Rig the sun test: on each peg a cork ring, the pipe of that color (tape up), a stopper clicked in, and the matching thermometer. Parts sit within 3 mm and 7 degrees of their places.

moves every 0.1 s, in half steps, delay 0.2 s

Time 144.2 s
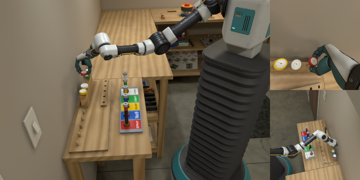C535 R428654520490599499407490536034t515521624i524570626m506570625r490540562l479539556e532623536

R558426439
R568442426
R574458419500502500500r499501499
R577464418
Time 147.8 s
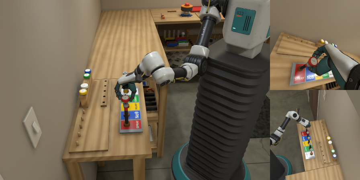C535 R488654454491600498408492537034t515521624i524570626m506570625r490542559l478540554e572635494

R504500499
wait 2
R502498501t501503500i500498500m500499500
R502502501t501500500i500499500m500499500
Rt500498500i500502500m500502500
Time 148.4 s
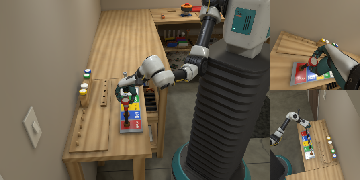C535 R488656454491600498408492537034t515521624i524570626m506570625r490542559l478540554e573636495

R504496501t500496500i500504500m500505500
R504480501t500494500i500508500m500508500r500500502l500500501
R501462504t500496500i500506500m500505500r500498503l500499503
R481452530t500499500r500498503l501499504
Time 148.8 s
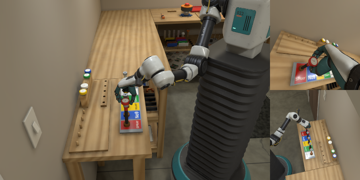C535 R488657454491600498408492537038t515519625i524572626m506572625r490542559l478540554e573636495

R460456562500502500500i500500499r500498503l501499504
R445468585500504500500r500500502
R442482590501504498500r500500502l500500502
R444492590501504498500
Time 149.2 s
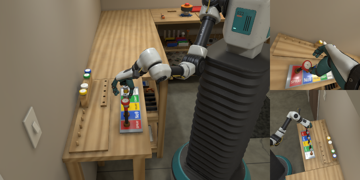C535 R484649460491600498408492538047t515516625i524578626m506577626r490539563l479539558e568636497

R444494590r500500502
R444498590500504500500r500501501
R444500590r500501501
R442502590502504501500
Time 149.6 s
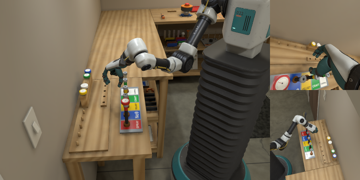C535 R471647479492600498409493540046t515516625i524577625m506577626r490539565l478539559e557637510

R441504592502504501500
R442506590501504498500
R444508588501504498500
R444508588500504500500
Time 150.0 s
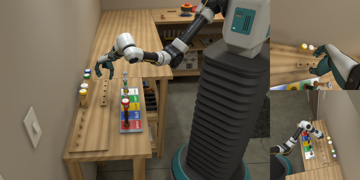C535 R459649497492600499410493542046t515516625i524577625m506577626r490540566l478539560e547636526

R444512588500504500500
R444514590
R444516588500504500500
R445520586
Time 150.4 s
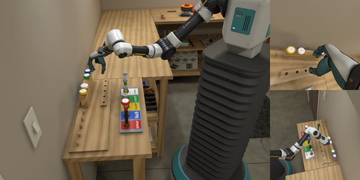C535 R447651516494600499411495545046t515516625i524577625m506577626r490540566l478539560e540632540

R445522585500504500500
R451526580502504501500
R458526569
R467524553500502500500
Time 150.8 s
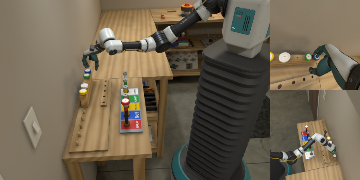C535 R435656534495600499412496547046t515516625i524577625m506577626r490540566l478539560e534626549

R477518539
R488514520
R498512506
R504506499
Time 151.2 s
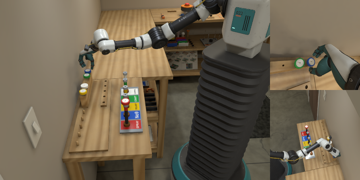C535 R427662546496600499413497548046t515516625i524577625m506577626r490540566l478539560e531621550

hold
hold
hold
R504512499
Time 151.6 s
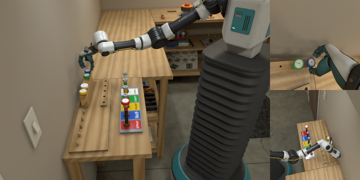C535 R426664547495600499413496548046t515516625i524577625m506577626r490540566l478539560e531621549

R504526499t500505500i500496501m500495500
R504526499
R502510501t500505500i500495500m500495500
R502500501t500505500i500494500m500495500
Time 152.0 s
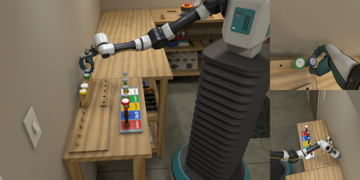C535 R426668547495600499413496548042t515518625i524576626m506575626r490540566l478539560e531621548

R504496499i500493500m500495500
Rt500499500m500499500
Rt500504499i499499499m500498499
Rt501508499i499499499r500500497l501500497
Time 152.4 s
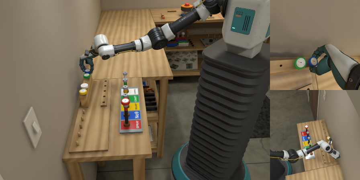C535 R426669547495600499413496548035t515521625i524570626m506571626r490540566l478539560e531621547

Rm500498499
R504474501t501509498i500497499m500496499r500500497
R504434501t500507499i500496499r500500497l500500498
R504400501l500500498
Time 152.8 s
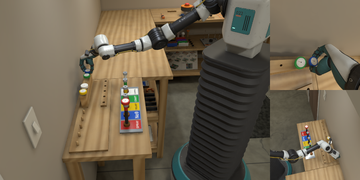C535 R426669547495600499413496548034t515522625i524571626m506571625r490540563l479539557e531622547

R504390499
R517402484r500501498l500501498
R539418455
R561438430
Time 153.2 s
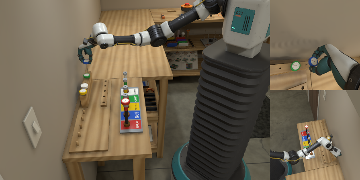C535 R426651546495600500413496548034t515522625i524570625m506570625r490540561l479539555e529619551

R569454415500502500500
R575466409
R576472407
R576476407
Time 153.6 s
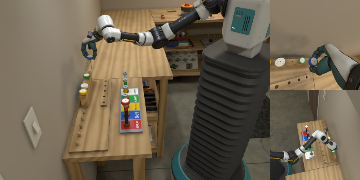C535 R438639532494600500413495549034t515522625i524570625m506570625r490541560l478540554e531622550

R576478407
R578480407
R576480407
R576482407
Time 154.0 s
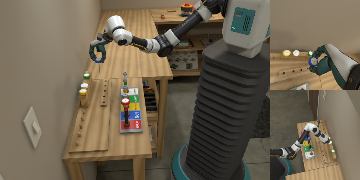C535 R452635513494600500413495549034t515522625i524570625m506570625r490541560l478540554e536628538

R576484407
R575488409
R575488409
R573492415
